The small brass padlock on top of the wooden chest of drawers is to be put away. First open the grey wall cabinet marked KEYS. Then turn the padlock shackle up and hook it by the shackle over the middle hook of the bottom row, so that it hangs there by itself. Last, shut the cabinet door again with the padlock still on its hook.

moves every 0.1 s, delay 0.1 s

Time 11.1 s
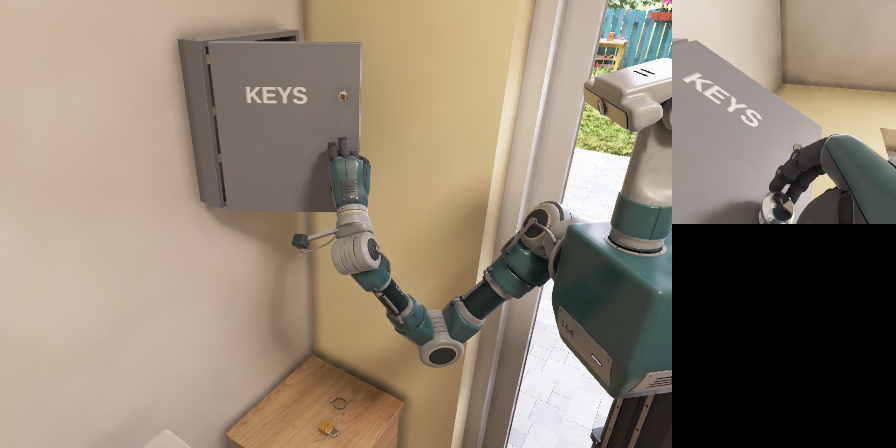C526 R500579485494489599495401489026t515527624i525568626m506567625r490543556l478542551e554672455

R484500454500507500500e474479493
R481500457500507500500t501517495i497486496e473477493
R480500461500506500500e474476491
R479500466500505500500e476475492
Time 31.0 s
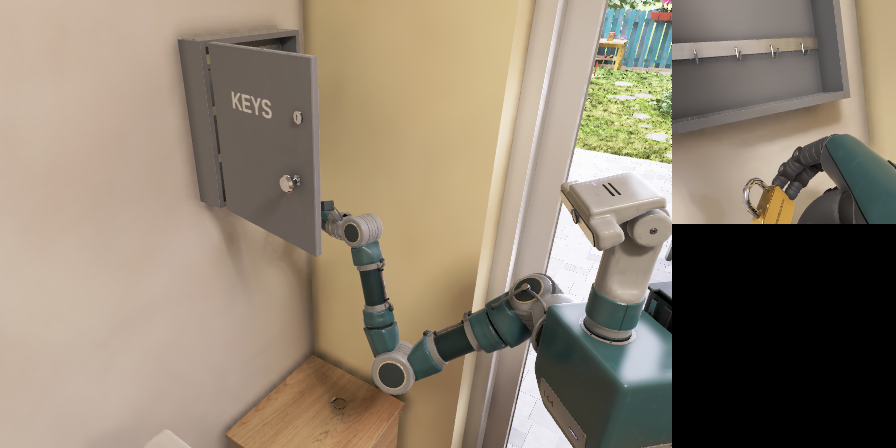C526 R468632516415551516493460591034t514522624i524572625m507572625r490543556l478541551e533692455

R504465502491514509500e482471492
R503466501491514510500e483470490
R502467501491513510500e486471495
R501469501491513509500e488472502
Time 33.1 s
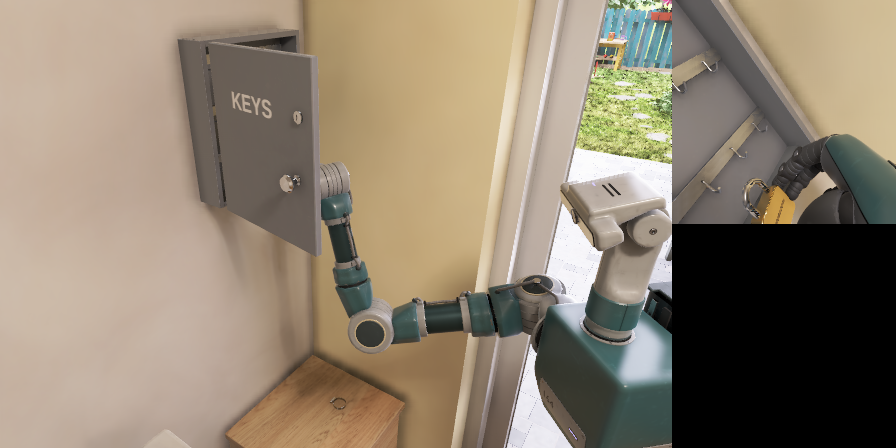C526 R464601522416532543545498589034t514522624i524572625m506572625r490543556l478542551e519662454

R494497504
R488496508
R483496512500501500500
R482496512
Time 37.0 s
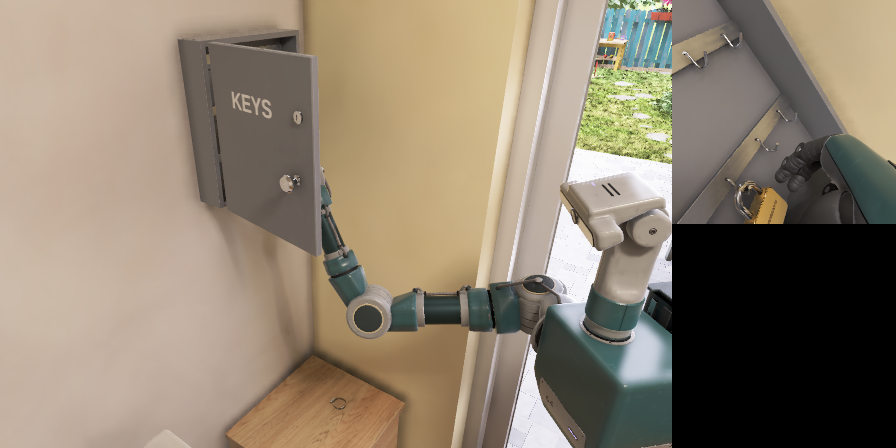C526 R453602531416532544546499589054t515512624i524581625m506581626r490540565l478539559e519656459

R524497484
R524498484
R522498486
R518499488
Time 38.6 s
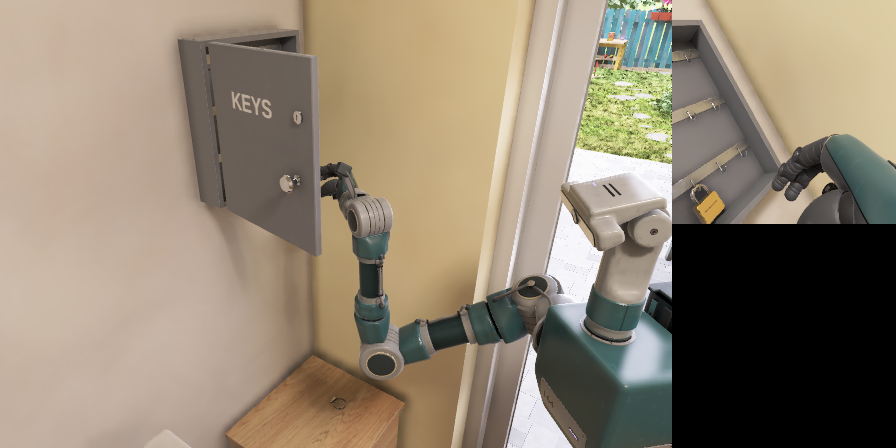C526 R486600502419526553545470584036t515520624i524572626m506571626r490540566l478539559e524678452

R528497453514504495500t500504500i500494500m500494500e506512499
R526497452513504495500t500504500i500494500m500494500e504509493
R523497451512505494500t500505500i500494500m500494500e502506489
R520497449512506494500t500505500i500494500m500494500e500503486
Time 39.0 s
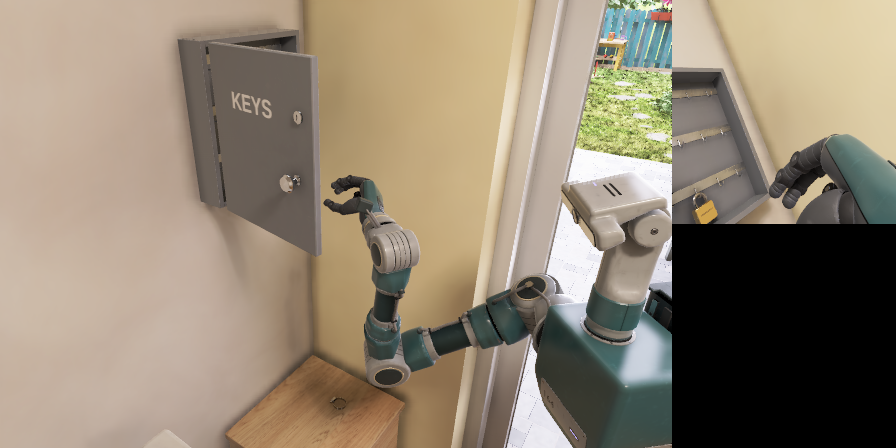C526 R499599480425520563546448572022t515525624i524563626m506562626r490540566l478539559e527684451

R516497447512507494500t500505500i500494500m500494500e499500484
R513496447512508493500t499505500i500494500m500494500e498497483
R507496447511510492500t499505500i500494500m500494500
R500496448511511491500t500505500i500494500m500495500
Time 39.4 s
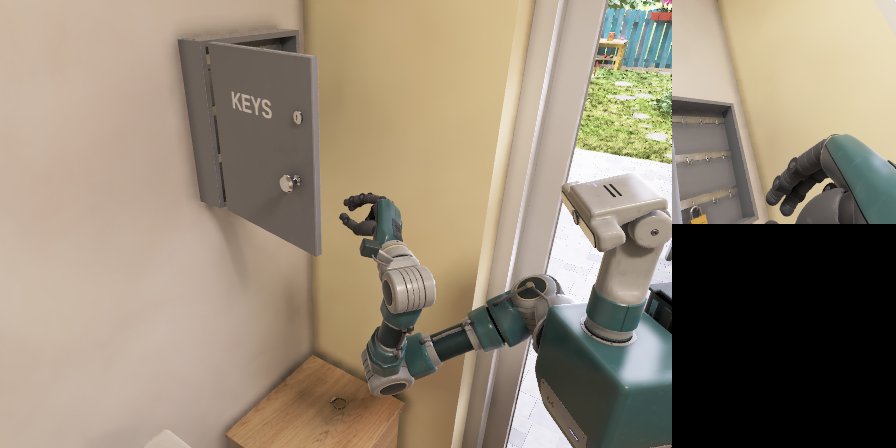C526 R505598461432515572547433558010t515531625i524556626m506556626r490540566l478539559e527684444

R494496452511511491500t500505500
R488497459511511490500t500506500m500498499
R483498466511511489500t500506500
R479498472510511489500t500506500
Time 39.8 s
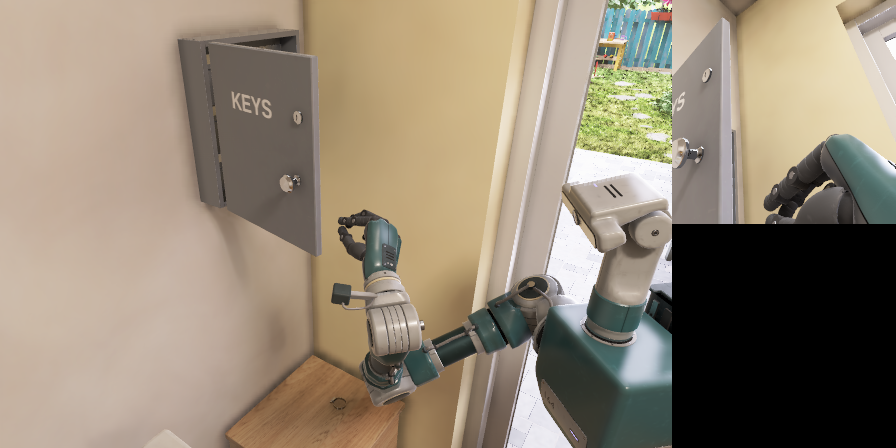C526 R502596439449510586543417536000t515538625i524551626m506550625r490540566l478539559e526681436

R475498478510510489500t500503499i499498499m500499500e496491499
R473498484510509488500t501508497i499496498m500496498r500500499l500500499
R472499491510509488500t501508497i499496498r500500497l501500497
R471500495510508487500t500504499i500498499m500498499
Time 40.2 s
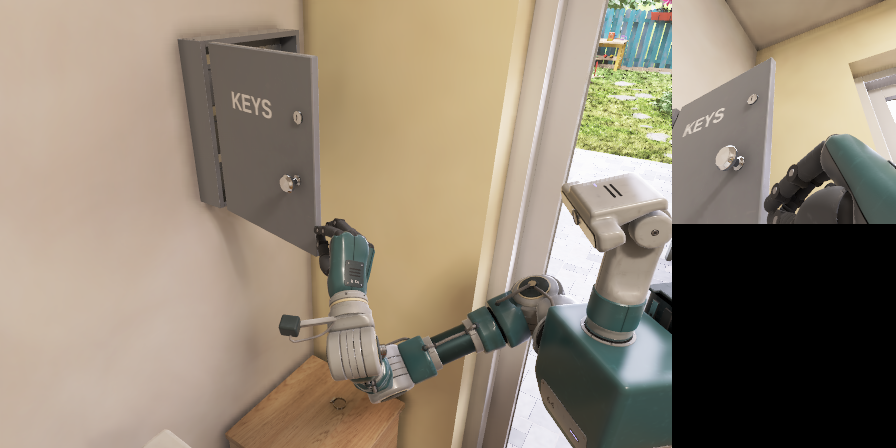C526 R491595432465505594532407516000t515541624i524550625m506550625r490540565l478539559e524678434

R471500500510507487500t500503499r500500497l501501497
R473500506510507487500r500500497
R481500516511506487500r500501498l500501499
R491500524510505488500e505513523
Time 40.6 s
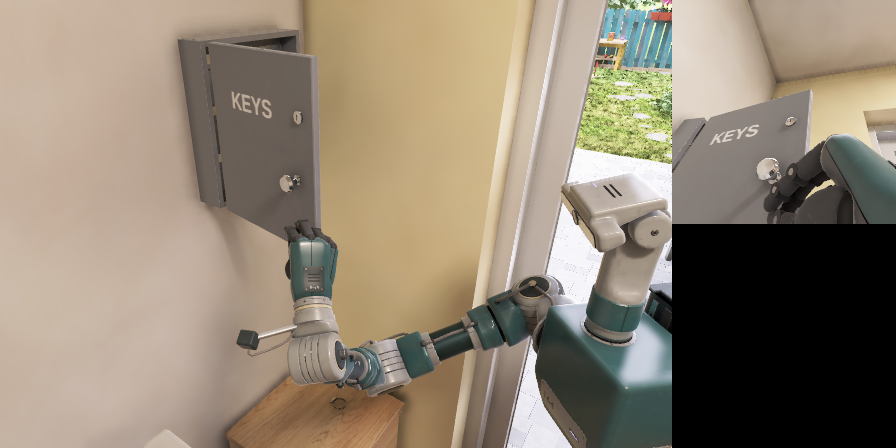C526 R479595433477496597513401499000t515541624i524550625m506550625r490540561l479540555e524676437

R509500528506503492500
R523499526
R527499524501499500500
R526500524500498501500
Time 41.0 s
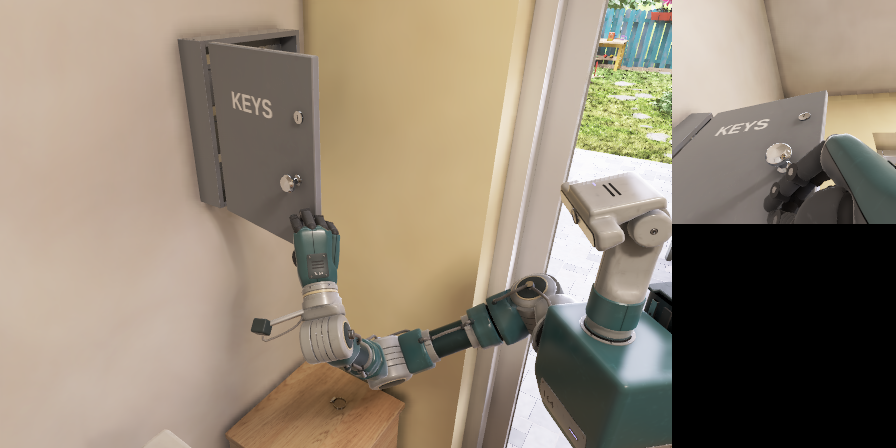C526 R483595445479491597503400491000t515541624i524550625m506550625r490541561l479540555e526683447

R526500528500498500500
R528499533500498500500
R528499539500498501500
R526499543500498501500
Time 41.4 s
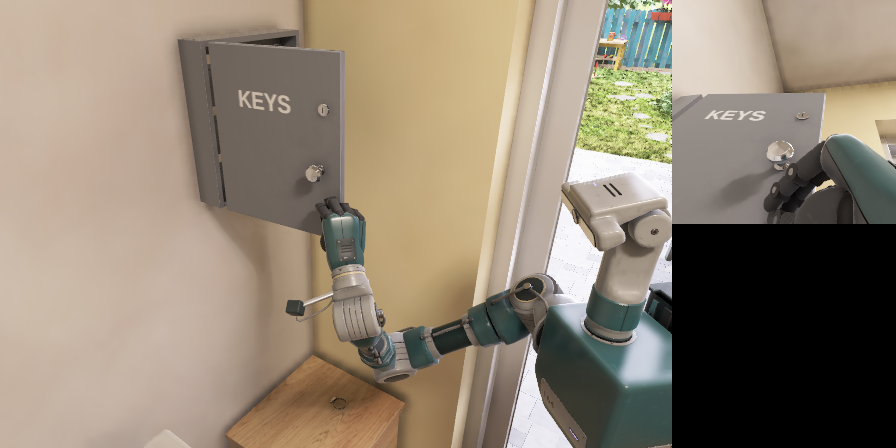C526 R494595459476491597504400491000t515541624i524550625m506550625r490541561l479540555e531688458

R522499545500497500500e518508539
R518499546500497500500e520506541
R514499547500498500500e522504540
R511499548500498500500
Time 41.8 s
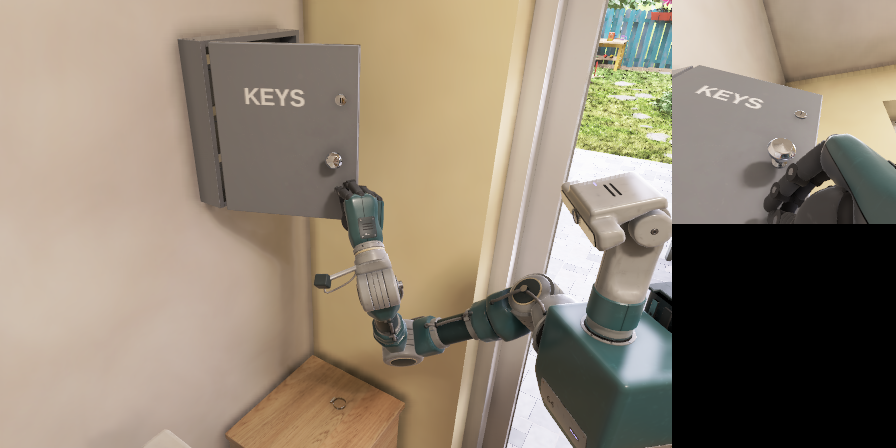C526 R503595480472491595504400492000t515541624i524550625m506550625r490541561l479540555e539692474

R506499548500497500500
R502499548500497500500
R497499549500498500500e527499532
R493499548500497500500e526497529
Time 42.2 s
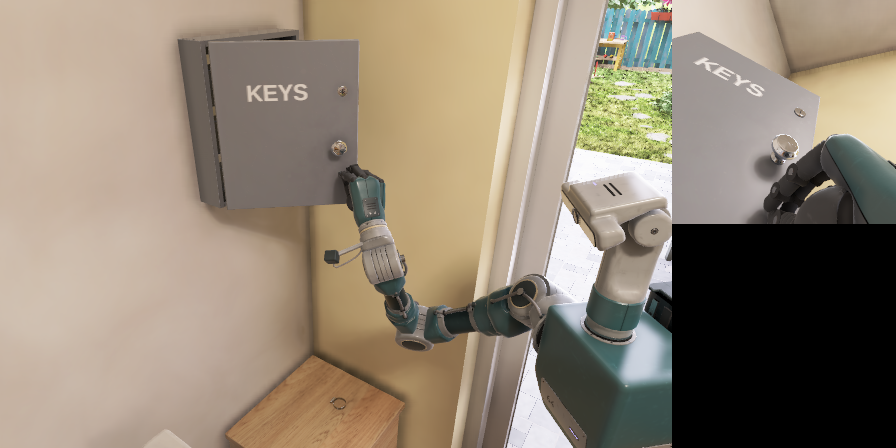C526 R504595502468491594504400492000t515541624i524550625m506550625r490541561l479540555e550693489

R489499546500497500500e521497522
R486499543500498500500t501507498i499497499m500497499e516497516
R484499540500498500500t502514494i498493497m499494496e511496513
R482499537500497500500t502520491i497490496m499491495r500501498l500500498e507495510
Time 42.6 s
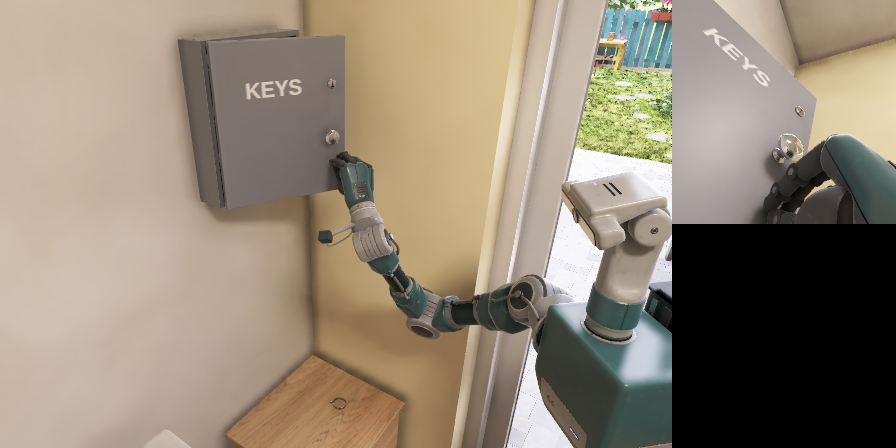C526 R498595523464491593504400492000t515542624i524550625m506550625r490541561l479540555e559692500

R481499533m499491495r500500497e503494508
R480499530500498500500i496491496r500501497l500501498e500492506
R481499525500498500500r500501498l500501498e498492505
R482499521501498500500r499501498
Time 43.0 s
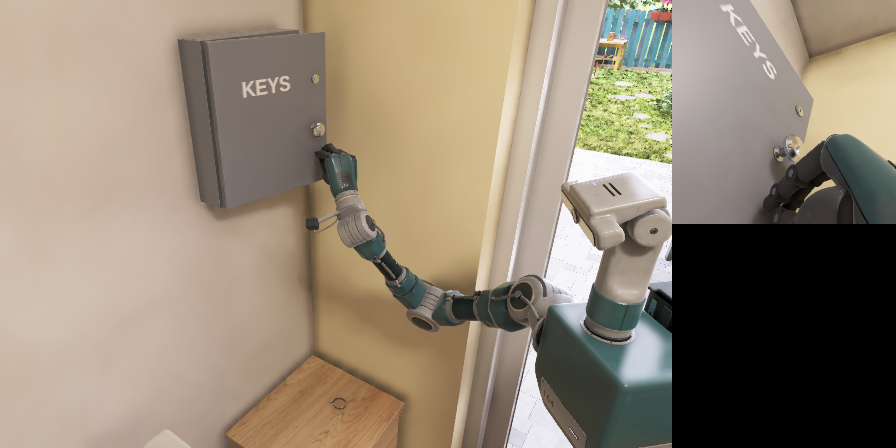C526 R489595538461491592505400493000t515544623i524549625m506549624r490542558l478541553e560689503

R483499517501498500500r499501498
R486499514
R489499511500499500500l500500499
R491499508t501510496i499494497m499495497r500501498l500501498
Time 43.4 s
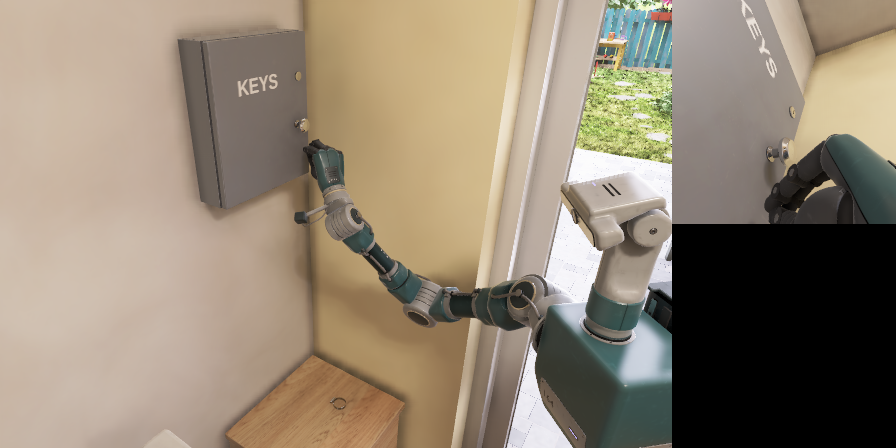C526 R482595545459491591505400492000t515544623i523550625m506549624r490543556l478541551e558685504

R496499503t501501499i500499499m499500500
R499500500t501500499i501500500m499501500r500500501l501500501
Rr500499503l501499503
R499500500r500499504l501498503
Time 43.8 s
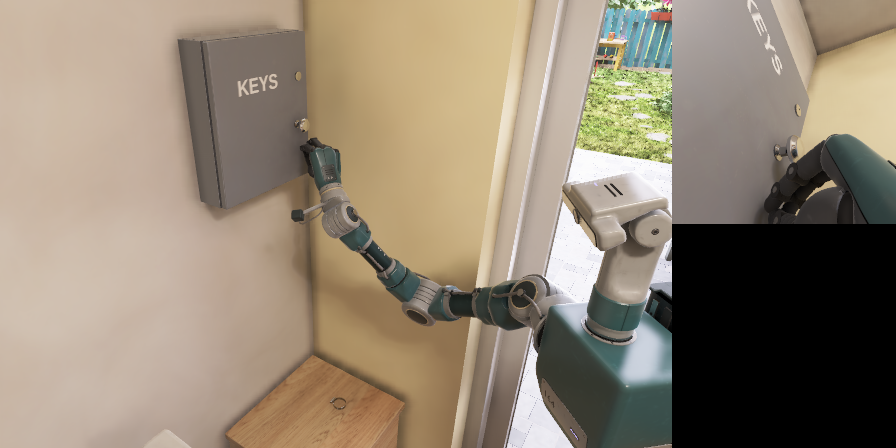C526 R480595547459490591505400492000t515541623i524549625m505550624r490543556l478542551e557684504

R500501499t501501500i500501501r500499502l500500501
R507504494t500495501i501507502m500506502r500499502l500500502
R517508487t500485501i502516502m501515501r500499505l500500502
R530511478t500478501i501522501m501519501r500499504l501498505e521518500
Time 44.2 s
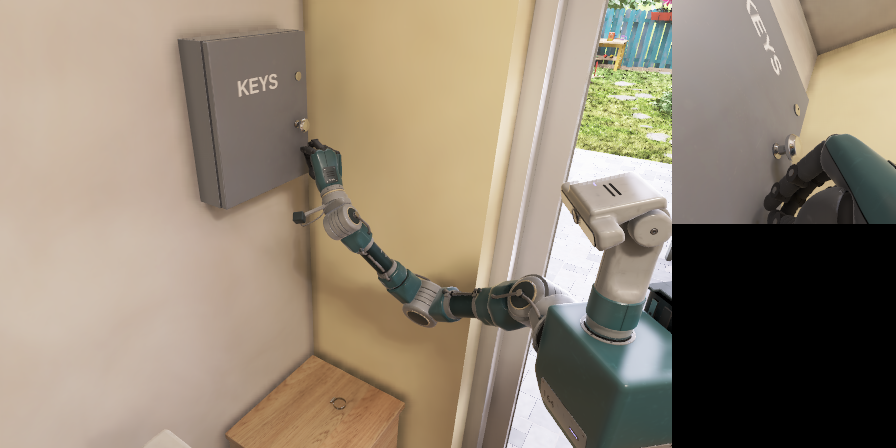C526 R481597546459491591505400492000t515539624i524553626m505553625r490541559l478541554e558685504

R537512473500500501500t500482500i500517500m501519500l500499503e524521499
R533511476t500490500i499512499r500500502l500500503
R524509483r500500502l500500502
R513505491r500500502
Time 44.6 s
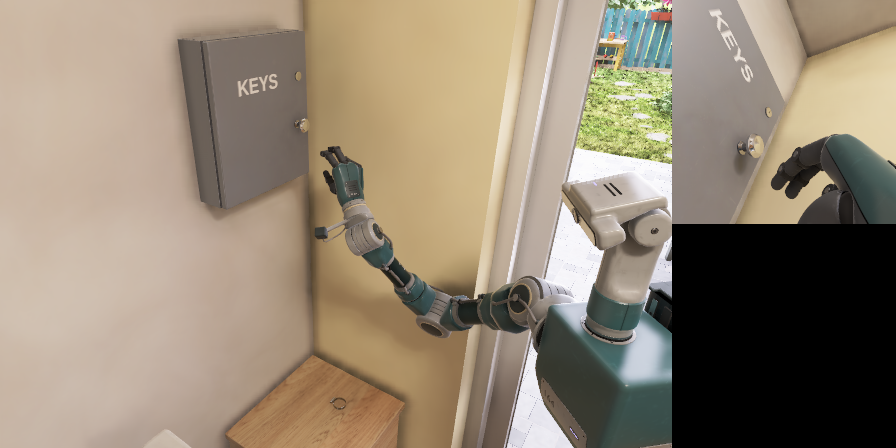C526 R495602536458490590506400492041t515518624i524574626m506574626r490541564l478540558e566694503

Rr500500502
Rt500501500
Rl501499501
R502499498
hold
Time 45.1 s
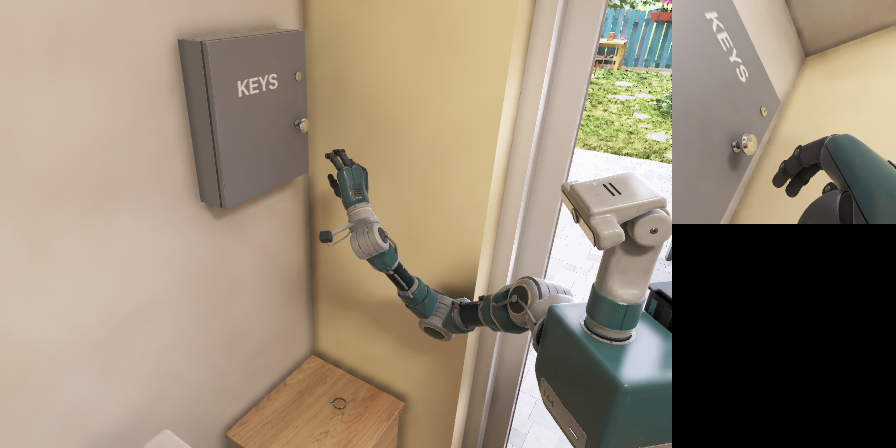C526 R496603535459491591506400492042t515518624i524576626m506575626r490541566l478539559e568696502

hold
hold
hold
hold
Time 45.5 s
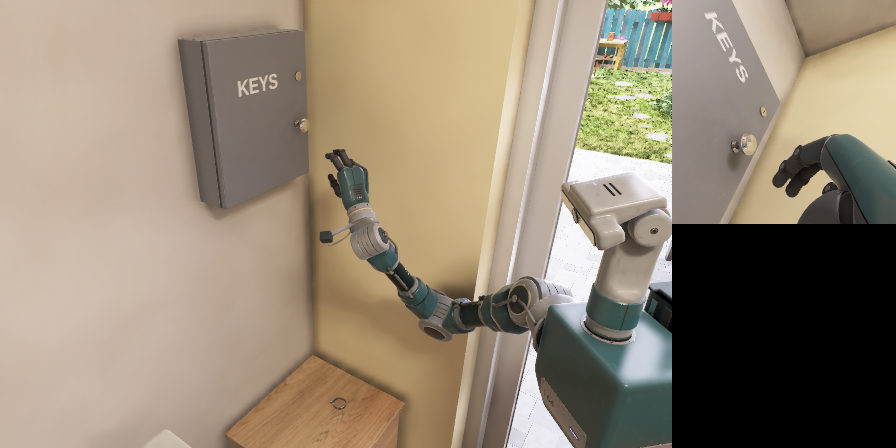C526 R496603535459491591506400492042t515519624i524576626m506575626r490541566l479539560e568696502

hold
hold
hold
hold
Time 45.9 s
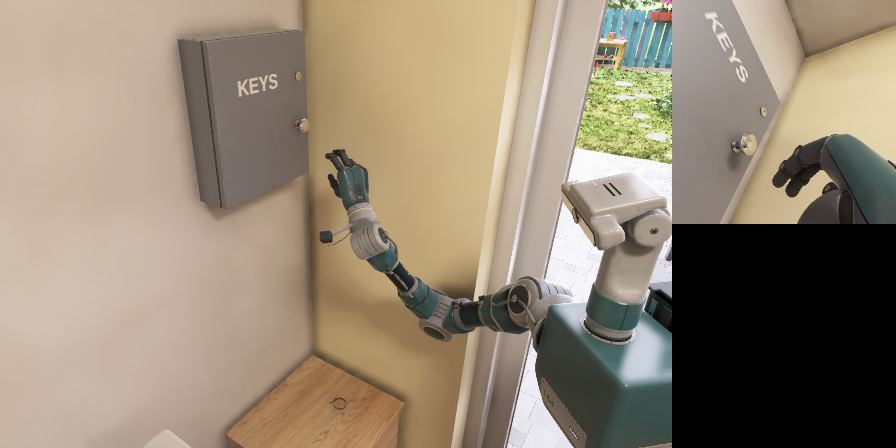C526 R496603535459491591506400492042t515519624i524576626m506575626r490541566l479539560e568696502

done
